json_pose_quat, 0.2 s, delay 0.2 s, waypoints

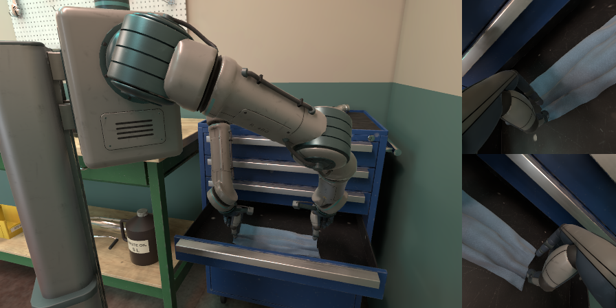R 587 -24 77, 0 5 -100, 67 74 4, 13, tips 15 25 122, 15 70 123, 6 36 87, -8 31 78, -18 33 71. L 381 149 40, -2 -1 -100, -69 -72 2, 0, tips 15 -34 122, 16 -61 122, 6 -36 87, -9 -31 79, -19 -32 70. Camera -15 -597 606, 43 85 -30, 89 -46 -2
{"right": {"position": [0.587, -0.024, 0.077], "rotation": [0.009, -0.357, -0.934, -0.023], "gripper": 0.013, "thumb": [0.015, 0.025, 0.122], "index": [0.015, 0.070, 0.123], "middle": [0.006, 0.036, 0.087], "ring": [-0.008, 0.031, 0.078], "little": [-0.018, 0.033, 0.071]}, "left": {"position": [0.381, 0.149, 0.040], "rotation": [0.006, 0.928, -0.373, -0.007], "gripper": 0.000, "thumb": [0.015, -0.034, 0.122], "index": [0.016, -0.061, 0.122], "middle": [0.006, -0.036, 0.087], "ring": [-0.009, -0.031, 0.079], "little": [-0.019, -0.032, 0.070]}}

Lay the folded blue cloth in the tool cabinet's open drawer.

{"right": {"position": [0.587, -0.023, 0.077], "gripper": 0.014, "thumb": [0.015, 0.024, 0.122], "index": [0.015, 0.070, 0.122], "middle": [0.006, 0.036, 0.086]}, "left": {"position": [0.381, 0.149, 0.036], "rotation": [0.006, 0.927, -0.374, -0.008], "index": [0.015, -0.061, 0.122], "middle": [0.006, -0.037, 0.087], "ring": [-0.009, -0.031, 0.078], "little": [-0.018, -0.032, 0.070]}}
